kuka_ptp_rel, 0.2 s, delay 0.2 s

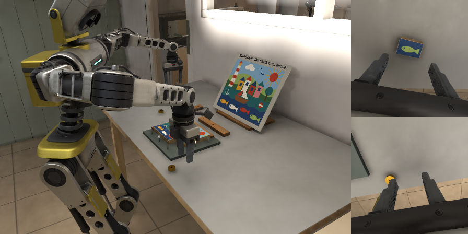R joints 101 41 -117 107 -88 69 30, 419 -171 87, 0 0 -100, 56 -83 0, 45. L joints 71 90 -87 69 96 -75 -91, 318 642 76, 0 0 -100, -93 -36 0, 75. Torso joints 431. Base. Camera 468 -977 601, -8 90 -42, 100 7 -5

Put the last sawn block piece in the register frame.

L: PTP_REL {A1 -2.57, A2 -1.73, A3 -1.44, A4 -1.69, A5 1.65, A6 3.71, A7 -0.52}
